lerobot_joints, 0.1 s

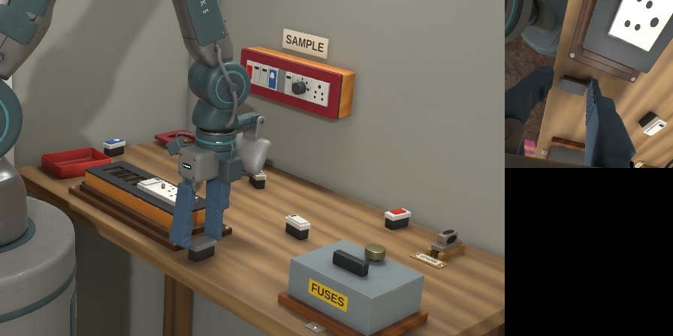R joints -8 24 135 -1 21 72, 399 52 35, 0 0 -100, 89 46 0, 57. Torso joints 139. Camera -10 -1122 581, 35 88 -33, 93 -35 7
{"j1.pos": -8.2, "j2.pos": 24.0, "j3.pos": 135.3, "j4.pos": -0.7, "j5.pos": 20.8, "j6.pos": 71.6, "grip.pos": 63, "t1.pos": 139.4}

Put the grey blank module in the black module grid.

{"j1.pos": -8.2, "j2.pos": 25.1, "j3.pos": 135.4, "j4.pos": -0.8, "j5.pos": 19.4, "j6.pos": 71.7, "grip.pos": 63, "t1.pos": 139.4}
